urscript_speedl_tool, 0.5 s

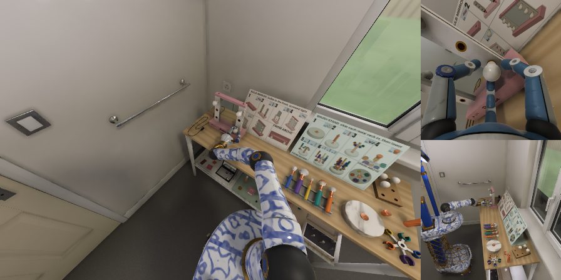R 175 718 688, 60 3 80, 4 100 -6, 43, tips 0 -29 146, 25 15 146, -26 15 146. Base. Head 22 50. Camera 808, 0 77 64, 100 0 0

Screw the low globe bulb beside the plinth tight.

speedl(in_tool([-0.003, -0.004, 0.002, -0.04, -0.07, -2.18]), a=5)
rq_move(178)
set_thumb([0.000, 0.000, 0.000])
set_index([0.000, 0.000, 0.000])
set_middle([0.000, 0.000, 0.000])
set_base([0.000, 0.000, 0.000])
set_head([0.00, 0.00])
